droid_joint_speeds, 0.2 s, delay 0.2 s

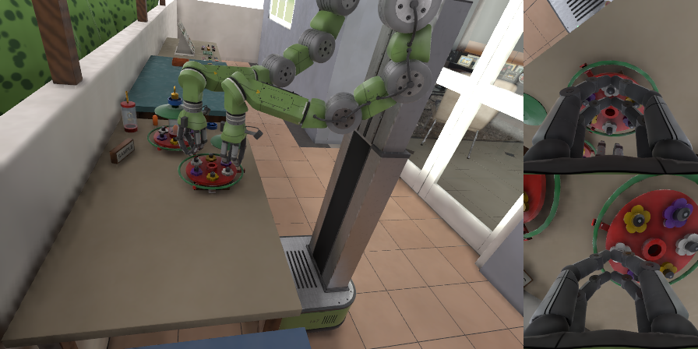R joints -20 16 31 45 142 112 19, 561 -32 105, 2 -1 -100, -81 58 -2, 0, tips 18 -6 147, 18 6 147, -18 6 147, -18 -7 146. L joints -21 -20 55 64 47 -123 -55, 423 46 109, -4 -6 -100, 49 87 -7, 0, tips 18 6 146, 18 -7 146, -18 -6 145, -18 7 146. Torso joints 840. Base. Camera 544 878 611, -22 -81 -54, -97 18 13

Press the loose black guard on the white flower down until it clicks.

[0.00, -0.11, 0.12, 0.03, 0.00, -0.03, -0.72, 1.00, 0.000, 0.000, 0.000, 0.000, 0.000, 0.000, 0.000, 0.000, 0.000, 0.000, 0.000, 0.000, 0.00, 0.00, 0.00, 0.00, 0.00, 0.00, 0.00, 1.00, 0.000, 0.000, 0.000, 0.000, 0.000, 0.000, 0.000, 0.000, 0.000, 0.000, 0.000, 0.000, 0.000, 0.000, 0.000, 0.00]
